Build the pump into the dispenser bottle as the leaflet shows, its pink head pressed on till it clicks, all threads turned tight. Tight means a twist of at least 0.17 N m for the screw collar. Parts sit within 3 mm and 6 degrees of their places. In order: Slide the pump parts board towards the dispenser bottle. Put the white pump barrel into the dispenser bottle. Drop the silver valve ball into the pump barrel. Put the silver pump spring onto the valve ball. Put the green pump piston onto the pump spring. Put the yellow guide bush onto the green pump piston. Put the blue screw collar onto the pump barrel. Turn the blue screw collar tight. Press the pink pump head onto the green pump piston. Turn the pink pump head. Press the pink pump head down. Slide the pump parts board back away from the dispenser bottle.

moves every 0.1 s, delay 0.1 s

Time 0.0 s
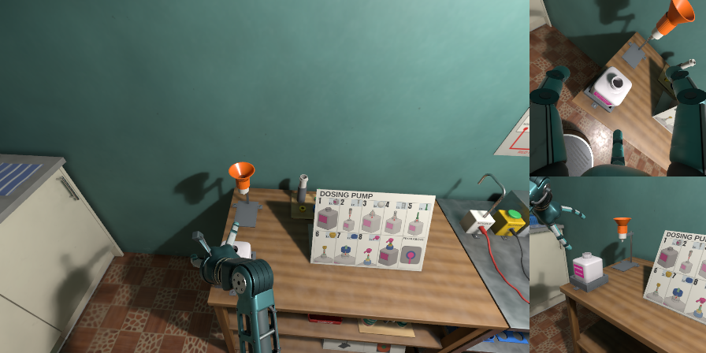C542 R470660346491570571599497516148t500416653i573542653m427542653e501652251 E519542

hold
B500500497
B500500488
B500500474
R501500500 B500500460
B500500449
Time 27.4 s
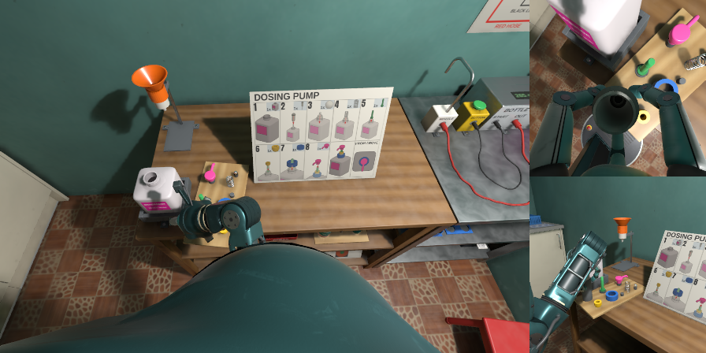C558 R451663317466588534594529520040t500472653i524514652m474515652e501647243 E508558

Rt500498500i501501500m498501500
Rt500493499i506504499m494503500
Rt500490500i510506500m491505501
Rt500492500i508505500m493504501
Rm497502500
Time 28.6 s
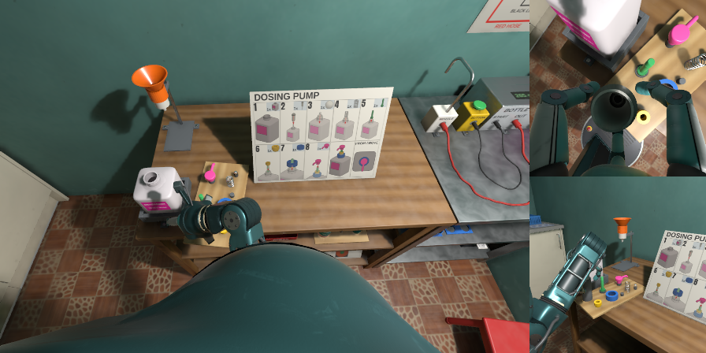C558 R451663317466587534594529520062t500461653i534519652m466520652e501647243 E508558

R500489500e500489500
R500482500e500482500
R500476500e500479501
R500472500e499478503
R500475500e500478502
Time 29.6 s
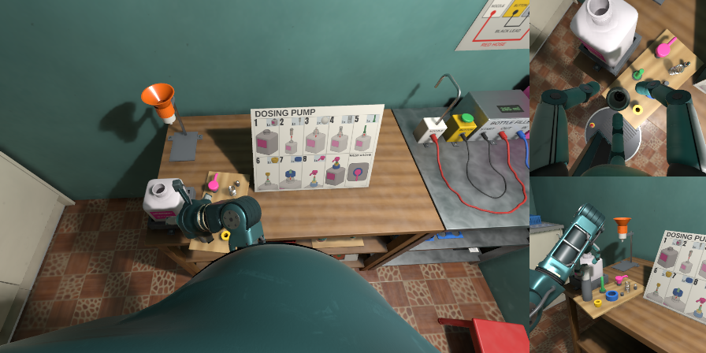C558 R451662317466588534594529520062t500461653i534519652m466520652e501647244 E508558

R500479500e500478499
R500478500e500478499
R500479500e500478499
R500484500e501478497
R500491500e501484497
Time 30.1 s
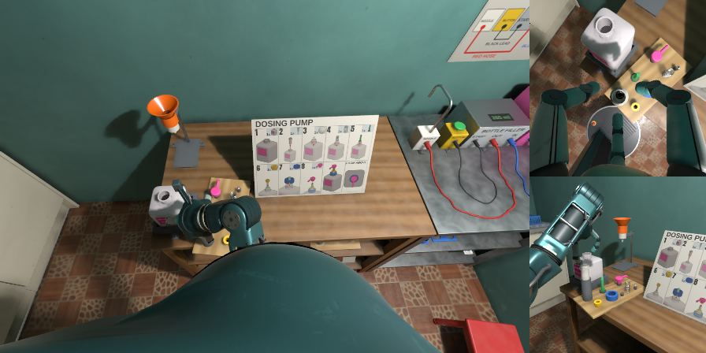C558 R451662317466587534594529520062t500461653i534519652m466520652e501647244 E508558

hold
hold
hold
hold
hold
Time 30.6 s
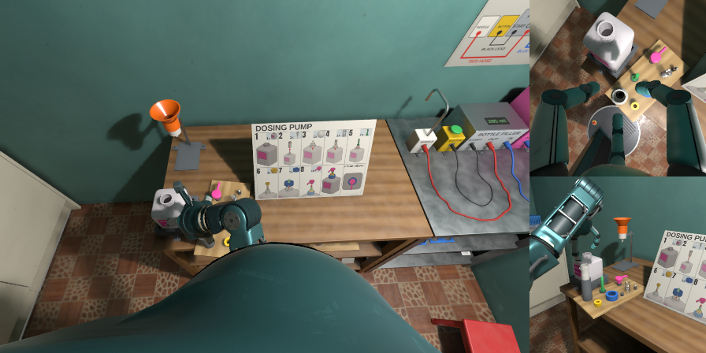C558 R451663317466588534594529520062t500461653i534519652m466520652e501647243 E508558

R500501500498503498500t500505500i496498500m504497500
R500502500495506496500
R499504501492509495500t500505500i496498500m504497500
R498505502490510494500t500505500i496498500m504497500
R498506502489512493500i496498500m504498500
R499507501488512493500t500504499i495497499m505497499
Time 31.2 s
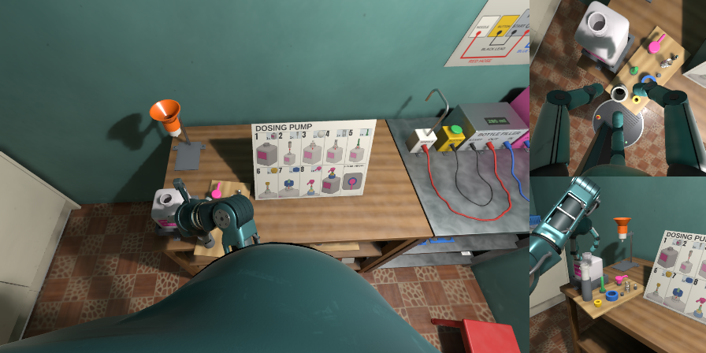C558 R451665317475593528597524507050t500467653i529517652m471517652e500647246 E508558

R499507501488512493500t500501500i499499500m502499500
R499507502488512492500
R499507502489512492500
R499507502490512493500
R499506501491510495500
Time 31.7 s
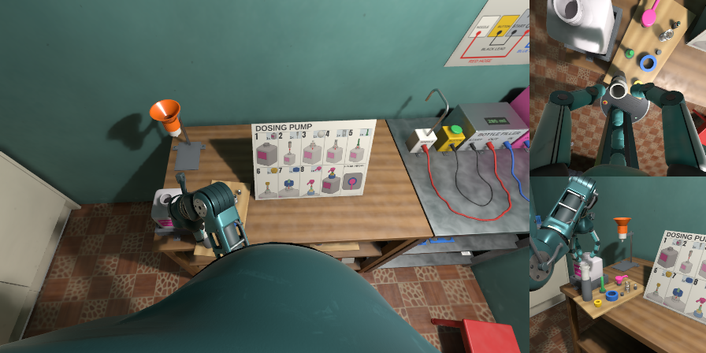C558 R451669317492599512598510482044t500470652i526515652m474515652e496646255 E508558

R499505500492508496500
R500506500495505497500
R500508501497503498500
R500511501
R500512500
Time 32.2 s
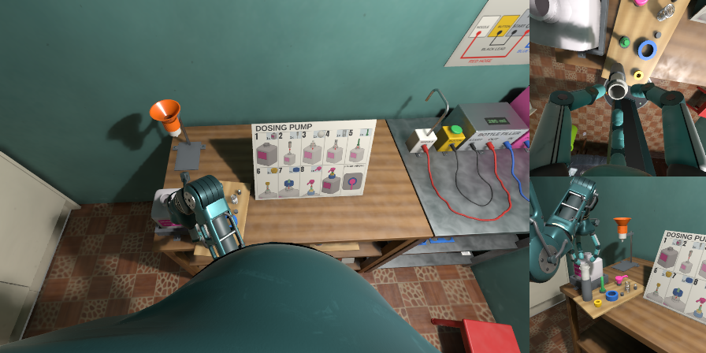C558 R451673317500600500595500469044t500470652i526515652m474515652e494646259 E508558

R500513499
R500510500
R500506500
hold
hold
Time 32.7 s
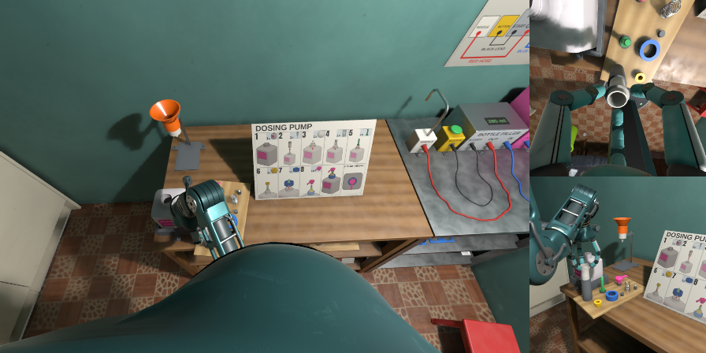C558 R451678317500600500595500469044t500470652i526515652m474515652e495646257 E508558

R500500500
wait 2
Rt500505500i496498500m504498500
hold
Rt500505500m504498500
Rt500505500i496498500m504498500
Rt500505500m504498500
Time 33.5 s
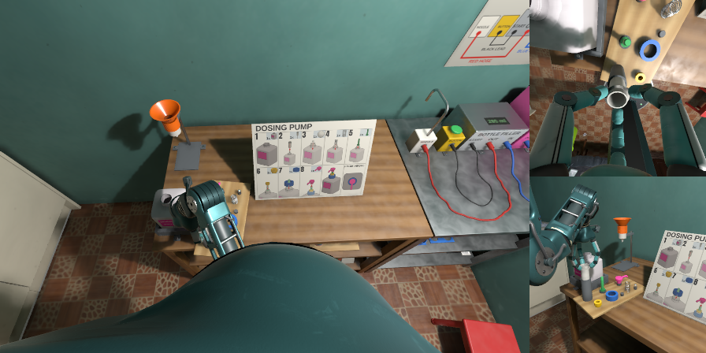C558 R451678317500600500595500469036t500475652i523513652m477513652e495646257 E508558

Rt500505500i496498500m504498500
Rt500505500i496498500m504497500
Rt500501500i499500500m501499500
Rt500505497i494496497m507496496
Rt500510495i487493494m514492493
Rt500514494i484491492m517490491
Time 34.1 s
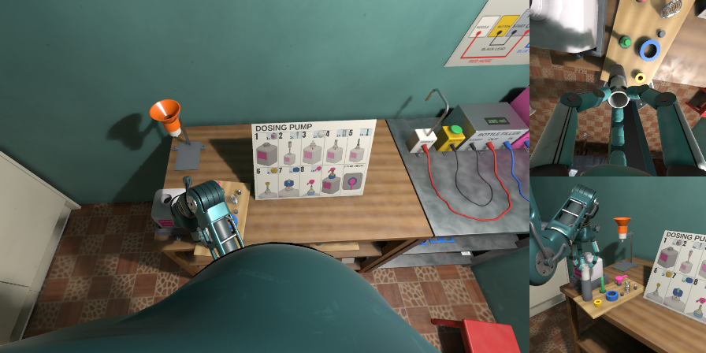C558 R451678317500600500595500469027t500479653i520512652m481511653e495646257 E508558

Rt500513494
hold
hold
R500490500
R500479500
R500465501
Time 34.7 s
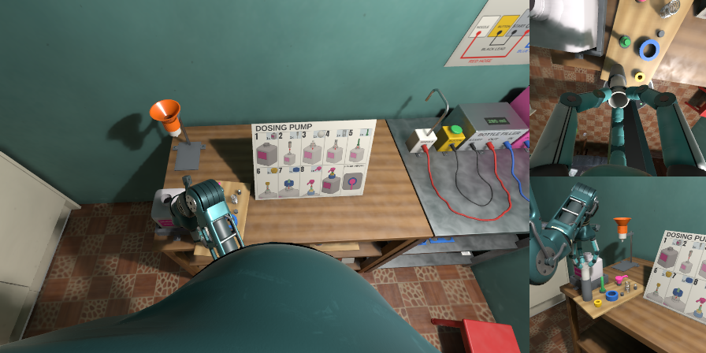C558 R451676317500600500595500469026t500481652i519511652m481511652e495646258 E508558

R500456500
R500449501501500500500
R498448502502500501500
R488454509506500505500
R478462518510500508500
